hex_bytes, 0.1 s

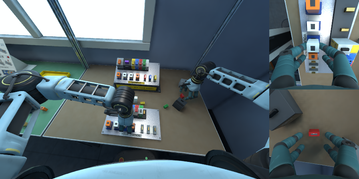R 361 517 368, 0 100 0, -15 0 99, 55, tips 18 -36 131, 19 35 131, -19 34 131, -19 -35 131. L -37 469 150, 0 100 -3, 10 3 99, 21, tips 19 16 131, 19 -21 132, -19 -30 131, -19 30 131. Base. Camera 552, 0 78 62, 100 0 0

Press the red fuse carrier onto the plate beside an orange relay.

8017FF827800800800A878007AD81180088A81C80089381C80077781C803800825800800800F17800800800800800800800800800800800800800800800
